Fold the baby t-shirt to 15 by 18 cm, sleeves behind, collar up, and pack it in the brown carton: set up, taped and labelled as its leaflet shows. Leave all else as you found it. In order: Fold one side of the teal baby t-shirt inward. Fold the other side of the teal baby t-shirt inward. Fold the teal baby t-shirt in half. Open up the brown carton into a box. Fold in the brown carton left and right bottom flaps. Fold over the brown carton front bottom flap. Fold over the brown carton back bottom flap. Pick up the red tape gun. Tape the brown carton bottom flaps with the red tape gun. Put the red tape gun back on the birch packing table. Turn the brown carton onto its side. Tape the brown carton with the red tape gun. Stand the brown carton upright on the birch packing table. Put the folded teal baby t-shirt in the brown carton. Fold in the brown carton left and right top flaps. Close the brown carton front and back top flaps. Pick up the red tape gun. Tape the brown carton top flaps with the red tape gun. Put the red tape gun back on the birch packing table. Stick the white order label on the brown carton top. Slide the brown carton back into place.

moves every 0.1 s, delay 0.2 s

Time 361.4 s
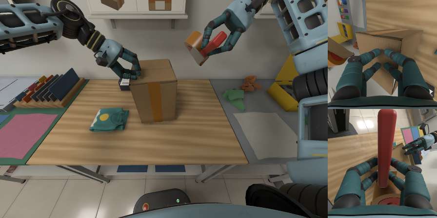C548 R537533347434571475426444537015t519487630i519518631m481517631r481485631e594538302 L473556350566574508426567492005t518510631i519489631m481489632r481510631e405516275 E491549

R499498499501500500500
hold
R499497499
R496490496499502504500
R492481493497505508500
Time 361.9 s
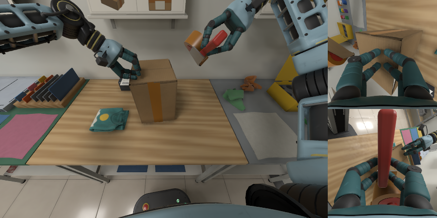C548 R536533347433570474426444537015t519487630i519518631m481517631r481485631e594538302 L473556350566574508426567492005t518510631i519489631m481489632r481510631e405516275 E491549

R489474491494507511500
R487472490493507512500 Lt500509502
R486472490492507513500e505499497
R485473491492507513500
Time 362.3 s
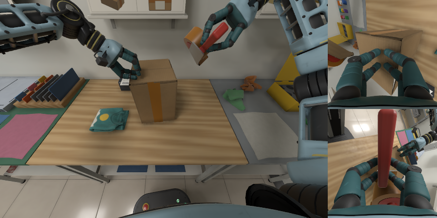C548 R535529345428565474432441542015t519487630i519518631m481517631r481485631e595539301 L473556350566574508426567492005t518510631i519489631m481489632r481510631e405516275 E491549

R484473491492507513500
R485475492492507513500 Lt500508503r500509502
R484476492492507513500
R484478493492508513500
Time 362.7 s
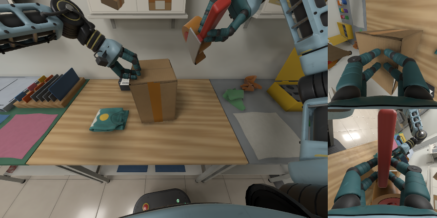C548 R530519342418551475444437554015t519487630i519518631m481517631r481485631e597539300 L473556350566574508426567491005t518511631i519489631m481489632r481510631e405516275 E491549

R484480494492508513500
R484482494492508513500
R484485495492507513500e506516497
R483488495493507513500e503518501 Lr500509503
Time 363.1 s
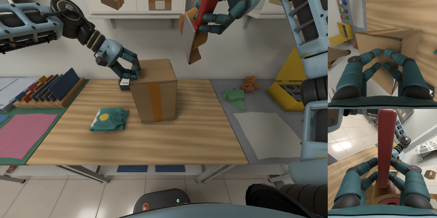C548 R524512340410536478458436564015t519487630i519518631m481516631r481485631e599541299 L473556350566574508426567492005t518510631i519489631m481489632r481510631e405516275 E491549

R480491493494506511500e500519503
R477493491496504508500t500524487i500461474r500536477
R473495490497503506500
R470496490498503506500
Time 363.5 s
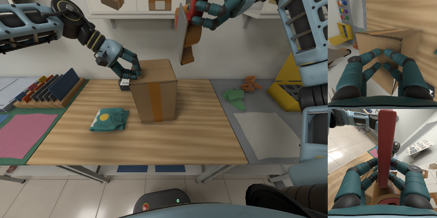C548 R519508339404522483473437573015t519487630i519518631m481516631r481485631e600546298 L473556350566574508426567492005t518510631i519489631m481489632r481510631e405516275 E491549

R469498490498503505500
R469498491498503505500
R471499491498502504500
R472499492498502504500
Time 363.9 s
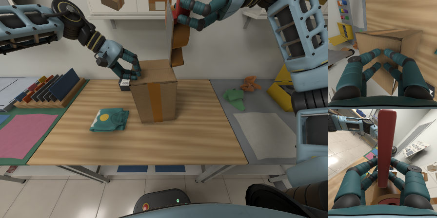C548 R510507336402514486480439577015t519487630i519518631m481516631r481485631e600549299 L473557350566574508426567492005t518510631i519489631m481489632r481510631e405516276 E491549

R475500493498502504500
R477500494498502504500
R480501495499502504500e497501502 Le501502502
R482501495499502504500
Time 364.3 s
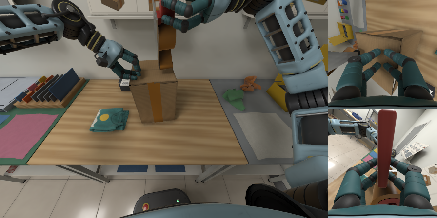C548 R501507334401509488484441579015t519487630i519518631m481516631r481485631e598551301 L473557350566574508426567492005t518510631i519489631m481489632r481510631e405516276 E491549

R485500496499502503500
R487501496499502503500
R489503497
R491506497
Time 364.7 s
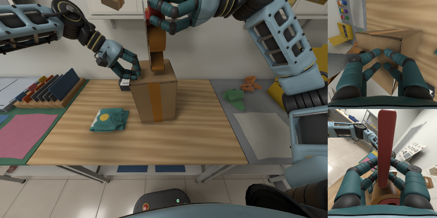C548 R495507333401505490489442581015t519487630i519518631m481516631r481485631e597551301 L473557350566574508426567492005t518510631i519489631m481489632r481510631e405516276 E491549

R492508497
R494510497 Lt501509503
R496507498
hold
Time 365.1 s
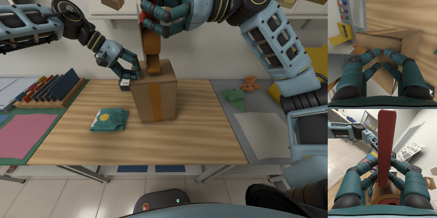C548 R491508332400503491491443582015t519487630i519518631m481516631r481485631e597552302 L473557350566574508426567492005t518510631i519489631m481489632r481510631e405516276 E491549

R499501499
R499500499 Lt500509503
hold
hold
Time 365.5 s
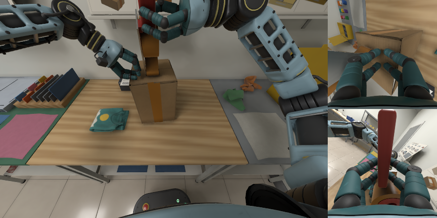C548 R491511331400503491491443582015t519487630i519518631m481516631r481485631e597553302 L473557350566574508426567492005t519510631i519489631m481489632r481510631e405516275 E491549

Lr500510503
hold
R500500498
R500502498500500500500
R500503498499500500500
R500504497
R499505497499500500500
R499506497
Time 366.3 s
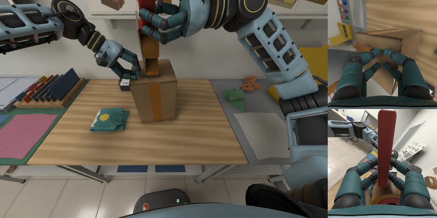C548 R491511331400503491491444582015t519487630i519518631m481516631r481485631e597553301 L473556350566574508426567492005t519510631i519489631m481489632r481510631e405516275 E491549

R499507498498500499500
R499506499
R499505500t499524488i501461474m501462476r501534478
hold
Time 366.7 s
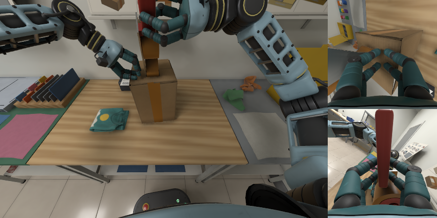C548 R491512330400503491491444582015t519486630i519518631m481517631r481486631e598554301 L473557350566574508426567492005t519510631i519489631m481489632r481510631e405516276 E491549

R499504501 Lr500509503
hold
hold
hold
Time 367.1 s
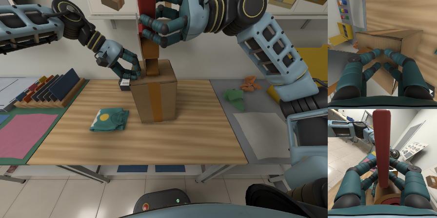C548 R491513330400503491491444582015t518486630i519517630m481518631r481487630e598554301 L473557350566574508426567492005t519510631i519489631m481489632r481510631e405516276 E491549

R500503498t501525487r501533480
R500504495
R500504492
R500504488
R501504486499500500500
R501505483
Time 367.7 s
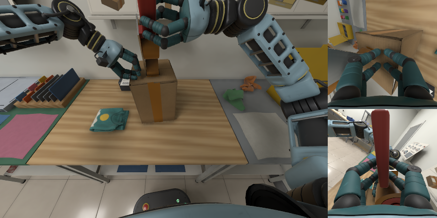C548 R491513329400503491491444582015t518486630i519517630m481518631r481487630e599555300 L473556350566574508426567492005t519510631i519489631m481489632r481510631e405516276 E491549

R502506483500500500500
R502506482501499499500
R501506482501499499500
R501506481501499500500
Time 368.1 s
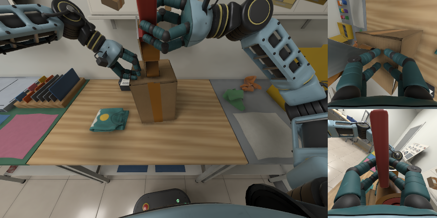C548 R491514324400503491492442581015t518485630i519517630m481519631r481487630e601555298 L473556350566574508426567492005t519510631i519489631m481489632r481510631e405516276 E491549

R501506482501500500500e510499491
R502506482501500500500e511500490
R501506483502500500500i500463475m500460475r500531481e511498490
R501506483502499500500e508500492
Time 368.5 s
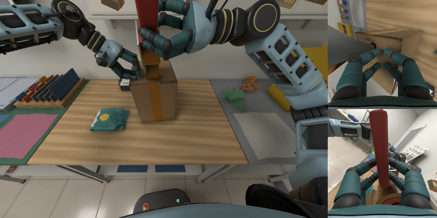C548 R492516319400503491492438578015t518485630i519517630m481519631r481488630e604556296 L473556350566574508426567492005t519510631i519489631m481489632r481510631e405516276 E491549

R501505484502499500500
R501505485501499499500
R501504487500500499500
R500503489500500499500
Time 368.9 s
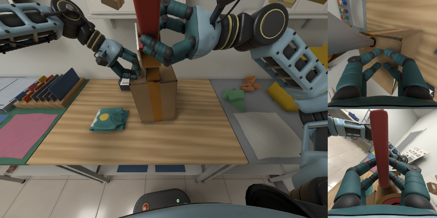C548 R493517313400502491492434575015t518485630i519517630m481519631r481487630e607555293 L473556350566574508426567492005t519510631i519489631m481489632r481510631e405516276 E491549

hold
R500502496
Lt500509502
hold
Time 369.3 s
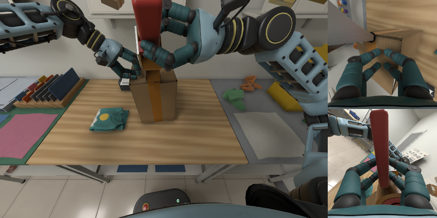C548 R493517310400503492492432573015t518485630i519517630m481519631r481487630e609555291 L473556350566574508426567492005t519510631i519489631m481489632r481510631e405516276 E491549

R499499500m500466478r500537477
Rt500526486r500538476 Lr500509502
R499499499
R500500498503500501500
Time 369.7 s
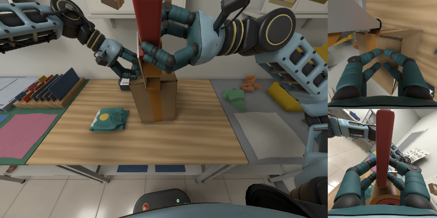C548 R493518309400503491491434574015t519486630i519517630m481515630r481483632e609555291 L473556350566574508426567492005t519511631i519489631m481489632r481510631e405516276 E491549

R500502497505500501500
R500503495507500501500 Lr500509503
R500504495508500501500 Lt500508503
R499505494508500501500
R500505494508500501500
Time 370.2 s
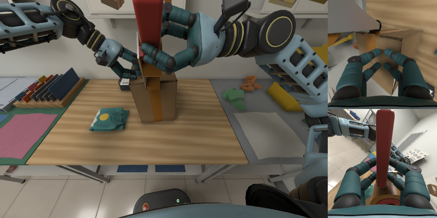C548 R493518309400503491492431572015t519486630i519517630m481515630r481483632e609556290 L473556350566574508426567492005t519511631i519489631m481489632r481510631e405516276 E491549

R500505494509500501500
R500505494509500501500
R499504494509500501500r500537477
R499504495508500500500
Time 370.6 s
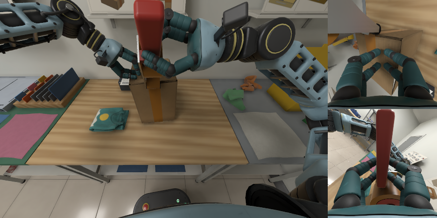C548 R493520307400502492493426566015t519486630i519517630m481515630r481483632e610557289 L473556350566574508426567492005t519510631i519489631m481489632r481510631e405516276 E491549

R499503496507500500500 Lt500508503
R500502497506500500500
Lr500509503
Rt499526486m500467479
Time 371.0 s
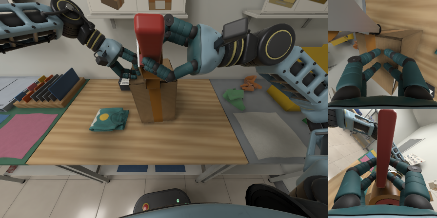C548 R493522305400502492493421561015t519486630i519517630m481514630r481483632e611558288 L473556350566574508426567492005t519510631i519489631m481489632r481510631e405516276 E491549

R499500500
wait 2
R499501500
R499502500
R499504500
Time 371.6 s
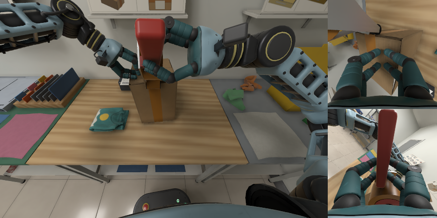C548 R493522305400502492493420559015t519486630i519517630m481514630r481482632e611558288 L473556350566574508426567492005t519510631i519489631m481489632r481510631e405516276 E491549

R499505501503500500500
R499506501
R499507500m500468480r500539476
R499508500
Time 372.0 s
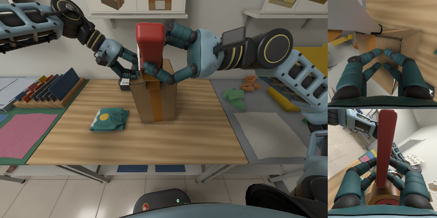C548 R493523305400502492493420559015t519486630i519517630m481514630r481482632e611558287 L473556350566574508426567492005t519510631i519489631m481489632r481510631e405516276 E491549

R499508500
R499508500
R499508500
R499507501
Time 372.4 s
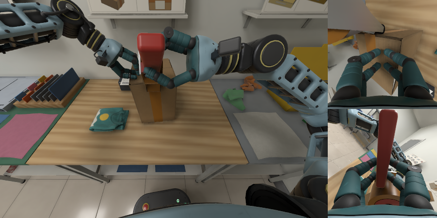C548 R493526305400503492493420559015t519486630i519517630m481514630r481482632e612560287 L473556350566574508426567492005t519510631i519489631m481489632r481510631e405516276 E491549

R499507501
R499507501502500500500
R499507501
R499507501
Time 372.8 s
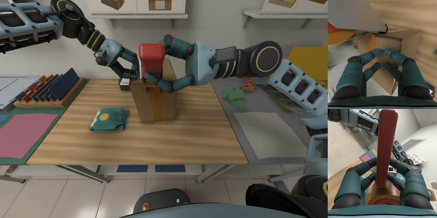C548 R493529306400503492493420559015t519486630i519517630m481514630r481482632e612561286 L473556350566574508426567492005t519510631i519489631m481489632r481510631e405516276 E491549

R499507501502500500500
R499506501
R499504501
R500502501502500501500
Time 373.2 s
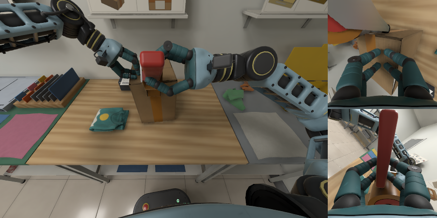C548 R493531306400503492493420560015t519486630i519517630m481514630r481482632e612562285 L473556350566574508426567492005t519510631i519489631m481489632r481510631e405516276 E491549

Ri501462475m501469481r501539475
hold
R499500500
hold
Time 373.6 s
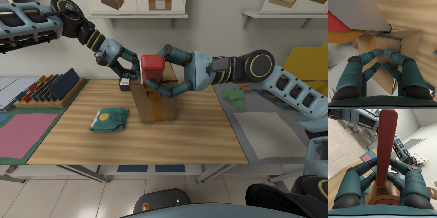C548 R493533306400502491493420560015t519486630i519517630m481514630r481482632e613563285 L473556350566574508426567492005t519510631i519489631m481489632r481510631e405516276 E491549

hold
R499498502501500500500
R498496504500500499500
R498494506498500499500
R498493508497500499500
R498492510496500500500
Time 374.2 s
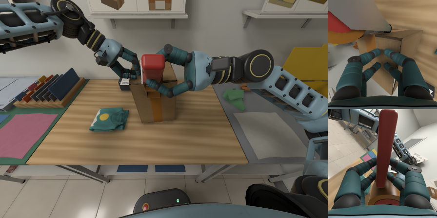C548 R493533307400502491493421561015t519486630i519517630m481514630r481482632e612563285 L473556350566574508426567492005t519510631i519489631m481489632r481510631e405516276 E491549

R498492510496500500500 Lt500509502
R498492511496501499500e497494506
R498493511496501499500
R498493512496501499500
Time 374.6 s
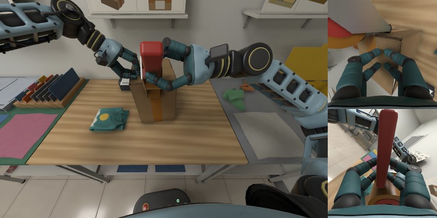C548 R493530309400502491492426566015t519486630i519517630m481514630r481482632e611562287 L473556350566574508426567492005t519510631i519489631m481489632r481510631e405516276 E491549

R497494512495500500500
R498493512495500500500i501462475m501469482r501540475 Lr500508503
R498494512496500499500
R498494511497501499500
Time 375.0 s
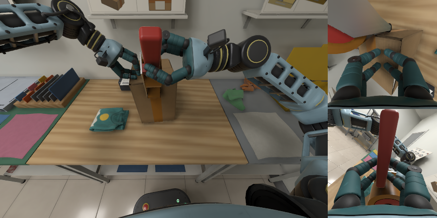C548 R493528313400503491491431572015t519486630i519518630m481514630r481482632e609561290 L473556350566574508426567492005t518511631i519489631m481489632r481511631e405516276 E491549

R498496509498501500500 Lt501508503
R498497506
hold
hold
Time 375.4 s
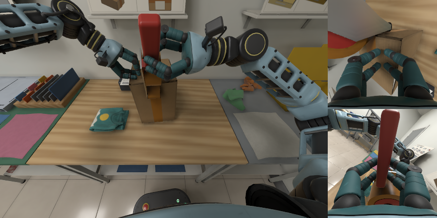C548 R492527316401503490491437577015t519486630i519518630m481514630r481482632e608560292 L473556350566574508426567492005t519510631i519489631m481489632r481510631e405516276 E491549

R499499501503500500500
hold
hold
hold
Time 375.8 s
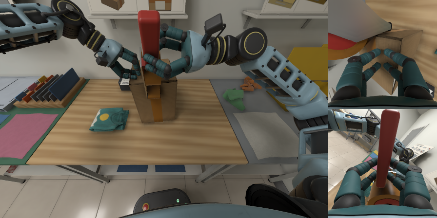C548 R492526317401503490491438578015t519487630i519518630m481514630r481482632e607560292 L473556350566574508426567492005t519510631i519489631m481489632r481510631e405516276 E491549

R501499496
R503498492502501500500i501461475m501470482r501540474
R506497486500501500500 Lt500509503
R508495482499500500500i501461475m501469481r501540474
R509495479498500500500i501462476m501468481r501540474 Lt500509503
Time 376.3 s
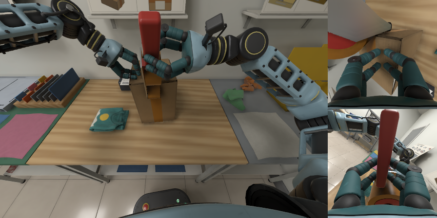C548 R493526316401503490490438578015t519486630i519518630m481514630r481482632e608560291 L473556350566574508426567492005t519510631i519489631m481489632r481510631e405516276 E491549

R508495478497500500500i501462475m501467480r501539474
R507496480497500500500i501462475m501467480r501539474
R506497484i501461475m501467480r501539474
R504497489499499499500i501462476m501467481r501539474
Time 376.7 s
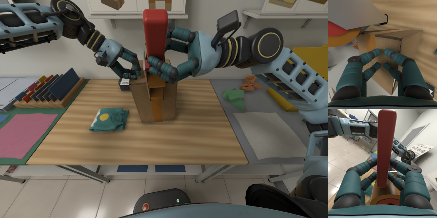C548 R495525310400503491491441580015t519486630i519518630m481515631r481483631e612558287 L473556350566574508426567492005t519510631i519489631m481489632r481510631e405516276 E491549

R502498494i501462476m501467481r501539474
Ri501462476m501467481r501539474
Ri501462475m501467480r501539474
hold
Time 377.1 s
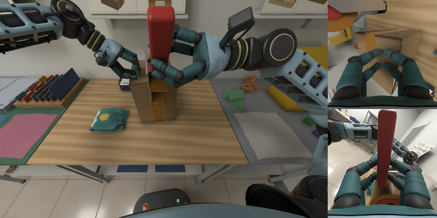C548 R497524306400503491490443582015t519486630i519518630m481515631r481483631e614557284 L473556350566574508426567492005t519510631i519489631m481489632r481510631e405516276 E491549

hold
R504499499 L498500499
R509499499501500499500 L496496499
R514499499502499498500e506502491 L494491499r500509502
R517500499i501462475m501467480r501539474e507505489 L492487499
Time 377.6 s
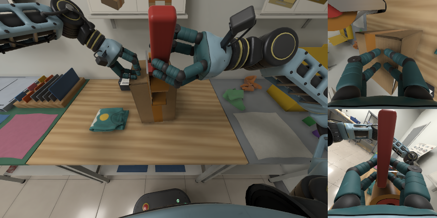C548 R498524306401504490490443582015t519486630i519518630m481515631r481484631e614557283 L473556350566574508426567492006t519511632i519489631m481489632r481511632e405516275 E491549

R520500499502498498500i501462475m501467480r501539474e505508490 L491487498500500499500t499504501r500504501
R522501498502498497500i501462475m501467480r501539474e505507489 L490488498499499498500t500496499r500496499
R524501498502498496500i501462475m501467480r501539474e505507489 L488493497498498497500t500493498r500493498
R526501499503498496500i501462475m501467480r501539474e506508488 L487497497496496495500t500493498r500493498
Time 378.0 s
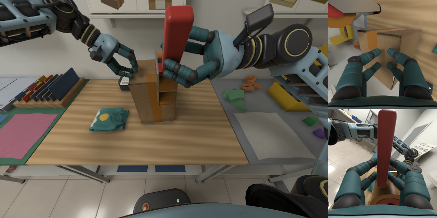C548 R504524305401506489488442581015t519486630i519518630m481515631r481484631e616558279 L471552349567574508426567491013t518518634i519489631m481489632r481518633e405515274 E491549

R527502501503498496500i501462475m501467480r501539474e505508489 L485502496495495493500t500496498
R529502502503497496500i501462475m501467480r501539474e504508490 L483504496494494491500
R529504501503496494500i501462475m501467480r501539474e502507493 L481505494494493490500
R529505501505496493500i501462475m501467480r501539474e499509498 L481505494493493490500
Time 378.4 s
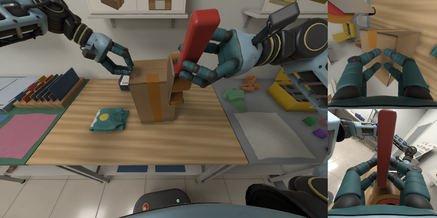C548 R512525306401510487484442580015t519486630i519518630m481515631r481484631e618560275 L466551349570571507431571485006t519511631i519489631m481489632r481511632e402516273 E491549

R528509500507494490500i501462475m501467480r501539474e497511503 L482506493493492489500
R528512501509493488500i501462475m501467480r501539474e493513510 L484507494493493489500
R528515503510492487500i501462475m501467480r501539474e491511513 L488508495492493489500
R528516506510492486500i501462475m501467480r501539474e492506513 L491508497491494490500
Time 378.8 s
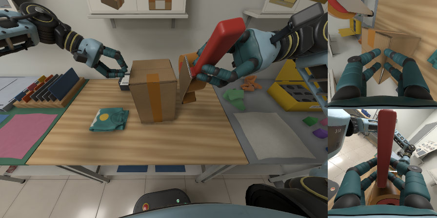C548 R522527306403519483475440576015t519486630i519518630m481515631r481484631e619563273 L461553348578563509441577474005t519511631i519489631m481489632r481511631e396520270 E491549

R528518510510492486500i501462475m501467480r501539474 L494508498489494491500
R529520513511492486500i501462475m501467480r501539474 L495508498489494491500
R528522515511492486500i501462475m501467480r501539474 L496508498488495491500
R526523517511491486500i501462476m501467480r501539474 L496508498488495491500
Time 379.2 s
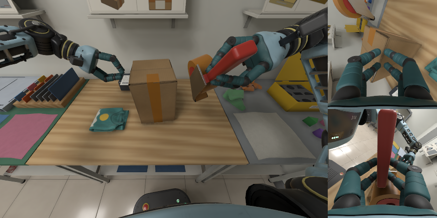C548 R531533309409535478460437567015t519486630i519518630m481515631r481484631e617565276 L458556347584554508452579462005t519511631i519489631m481489632r481511631e392524268 E491549

R522524519511491486500i501462475m501467480r501539474 L495508498488495492500
R519525520511492485500i501462475m501467480r501539474e491495516 L495509499489495492500
R514525521511492485500i501462475m501467480r501539474e490496517 L496510499489495492500
R511526521511492485500i501462476m501467480r501539474 L497510498489495491500
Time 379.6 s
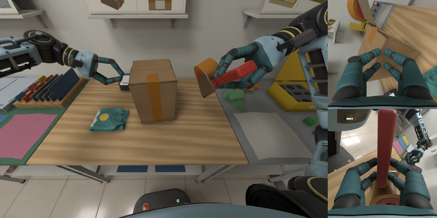C548 R540542315418550474445438555015t519486630i519518630m481515631r481484631e615565280 L457558347588547507462577449005t519511631i519489631m481489632r481511631e390527268 E491549

R507527521512492485500i501462476m501467480r501539474e487497519 L497510498489495491500
R503526521511492486500i501462476m501467480r501539474e490494515 L497509498489495491500
R501518515509494490500i501462476m501467480r501539474e494492510 L497507498492496494500
R500510507i501462476m501467480r501539474
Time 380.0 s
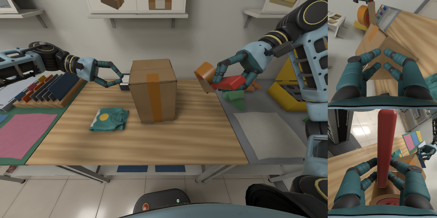C548 R544551322429565473431442543015t519486630i519518630m481515631r481484631e612564285 L456561347592539506473573437005t519511631i519489631m481489632r481511631e389531268 E491549

Ri501462476m501467480r501539475
Ri501462476m501467480r501539475
Ri501462476m501467480r501539475
Ri501462476m501466480r501539475
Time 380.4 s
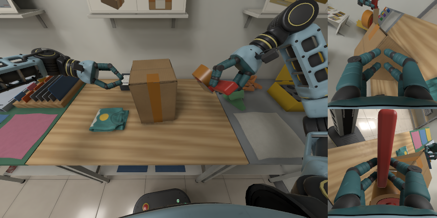C548 R544555325435571474425445537015t519486630i519518630m481515631r481484631e611562287 L456563347593536507478570433005t519511631i519489631m481489632r481511631e388533268 E491549

R500504504503499497500i501462476m501466480r501539475 L499502499498499498500
R501513513506496493500i501462476m501466480r501539475e495492508 L499505499495498496500
R502522521509494489500i501462476m501466479r501538475e493488511 L498509498491496493500
R502528527511492487500i501461476m501466479r501538475e491488513 L498511498489495492500
R503530530512492486500i501461476m501466479r501538475e490490513 L498512498488495491500
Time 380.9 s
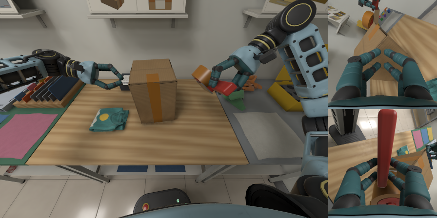C548 R544556326437574474423447535015t519487630i519518630m481516631r481484631e610562288 L456563347594535507479569431005t519511631i519489631m481489632r481511631e388533268 E491549

R505532532512492486500i501462476m501466479r501538475e488493514 L498512498489495492500
R506532533512492486500i501461476m501466479r501538475e488490514 L498512499489495492500
R507533533512492486500i501461476m501466479r501538475e487493514 L499513498489495492500
R507534534513491485500i501461476m501466479r501538475e485496515 L499514498488495491500
